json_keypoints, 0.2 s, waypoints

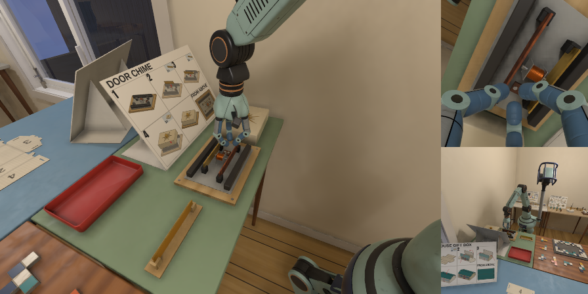R 435 -35 896, 0 0 -100, 95 31 0, 13, tips 0 -15 146, 13 7 145, -13 7 146. Base. Camera 133 328 1255, 53 -56 -63, -74 -68 -2
{"arm": {"points": [435.5, -35.5, 1015.9, 419.5, -40.2, 895.9, 451.0, -29.8, 895.9], "thumb": [0.0, -15.2, 146.2], "index": [12.8, 6.6, 145.5], "middle": [-12.6, 6.7, 145.6]}, "base": [0.0, 0.0, 0.000]}

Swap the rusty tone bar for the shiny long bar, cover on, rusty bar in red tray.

{"arm": {"points": [419.5, 1.9, 1013.9, 401.5, -2.5, 894.0, 436.2, 8.9, 893.9], "thumb": [0.0, -16.4, 145.9], "index": [14.8, 7.7, 146.3], "middle": [-14.4, 7.8, 146.4]}, "base": [0.0, -0.2, 0.000]}
